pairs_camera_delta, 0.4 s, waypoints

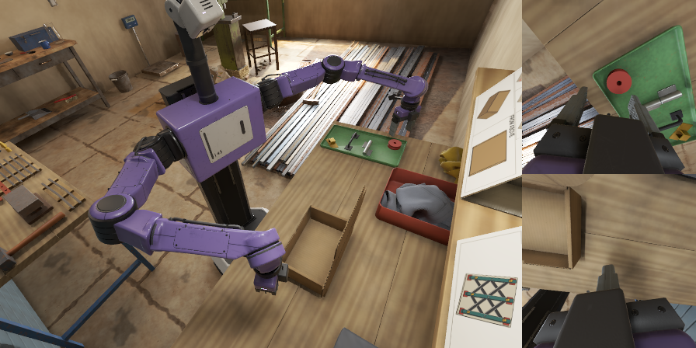R 31 299 659, 13 70 71, -23 71 -66, 0. L 640 -200 1121, 12 70 70, -95 29 -12, 76. Base. Camera 815, -13 -70 -71

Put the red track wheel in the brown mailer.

R: position x=+0 y=+0 z=+0 grip=+1 | L: position x=-10 y=+32 z=+12 rotation rx=+0.6 ry=+3.0 rz=+2.9 grip=-4 | base forward=+0 left=+0 turn_left=+0.0
